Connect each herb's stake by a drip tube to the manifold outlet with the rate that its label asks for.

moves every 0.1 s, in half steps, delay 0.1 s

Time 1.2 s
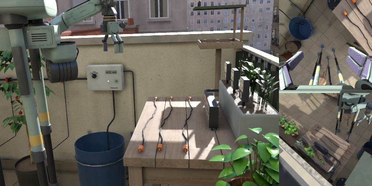C515 R467536598500600501557500418120e384510611

hold
B505500500
B517500500
B529500500
B531500500
B522500500
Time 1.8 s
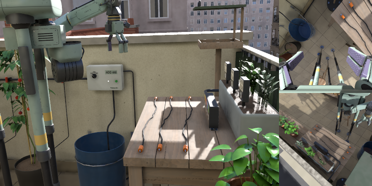C515 R476536600500600501557500418120e393510613

hold
hold
hold
hold
hold
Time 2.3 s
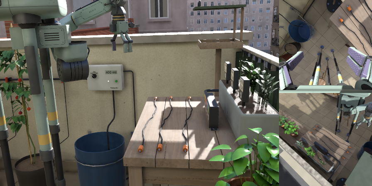C515 R478536600500600501557500418120e395510613

hold
R528512494500506489460
R558526488500512478460e518528520
R580534481500516472460e527536525
R588534478501518468500e531542527
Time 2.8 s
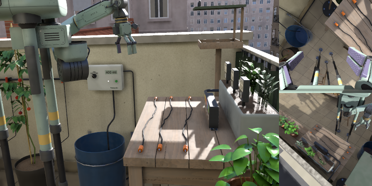C515 R488540598512599500551494414120e399515616

R593534473501520464500e532550527
R593530473501520464460e533550525
R590526472501518464460e535548522
R589522469503518465460e533550521
R587518467503520463460e534548517
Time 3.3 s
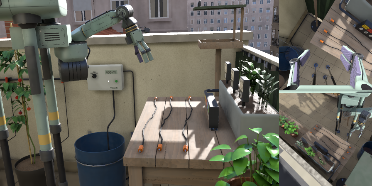C515 R511548591541591497532483407082e408526623

R584514464503520463460e532552517
R581512460503520463460e536550513
R578510459505520465467e538550512
R576508456505520465500e537546510
R574508451505520464500
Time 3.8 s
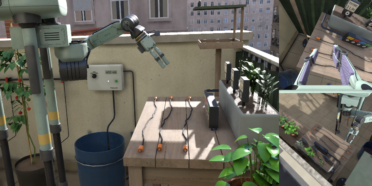C515 R532551581565575491509480402036e418538626

R569504447503520463500
R564502445503520465500
R559502441503520465500
R555500433503520465500e541556499
R549500427502522467500e545554494
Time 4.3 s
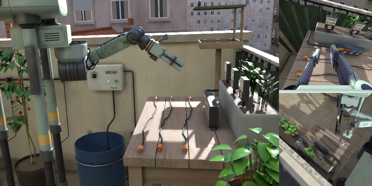C515 R549552566582553480486484402030e429552627

R545500421499524468500e543560493
R537502414498526467500
R530504404497526469500
R520504396496528471500
R511508391495528474500
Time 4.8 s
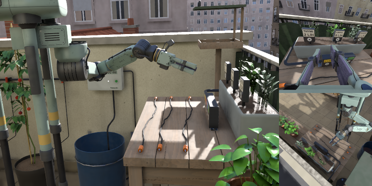C515 R558552543587529460461490409030e442567624

R503514390495530479500
R494520386496532481500
R487526388499534487500
R478530389500536494500e545484494
R468532392503536499500e550442504
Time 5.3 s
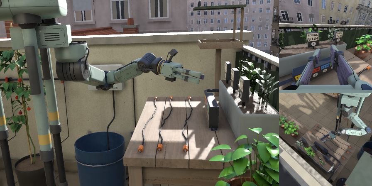C515 R556557514574517435435495424030e454574619

R461532400503536503500e552408509
R453530405503538508500e555380508
R447526409503538510500e558364499
R440520415502538511500
R435516422501538513500
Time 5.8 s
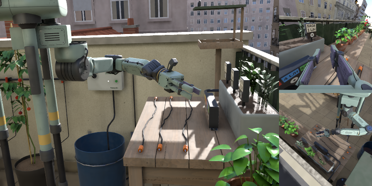C515 R543565489548522415414492449030e468546619

R434508430499538513500
R434502432499538513500
R432494431500538511500e550370425
R431490427501538509500e549424433
R435488424504538506500e551450434
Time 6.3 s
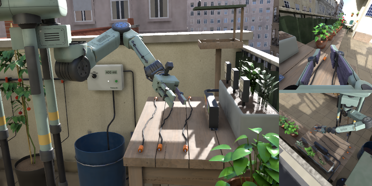C515 R526565471516525404404483480030e482512604

R445488426510536502500e548444424
R465496435519528496500e536432417
R486506448526520493500e524428415
R505514465530510490500e515452437
R514516480530504490500e512480464
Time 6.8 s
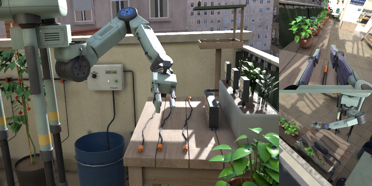C515 R519565455495542409401487499030e491496584

R521514491528500489500e512496481
R522516493526500488500e512498481
R523518496526498488500e513500483
R526522499530498490500e515498478
R530526505534498489500e515496471
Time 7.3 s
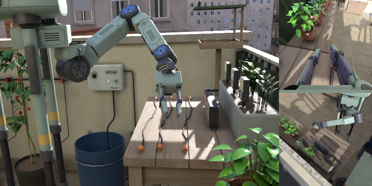C515 R525570454500563422400497497030e494496579

R532530510537498488500e517496466
R533532515538498489500e518496464
R532534518538498489500e519496462
R530536522536498490500e517498461
R526530521531498492500e513498466
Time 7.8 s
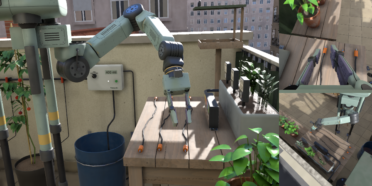C515 R533578458508584446400507497030e499496571

R521524519526498495500e511498472
R513514511517498496500e507498481
R504508506
hold
hold
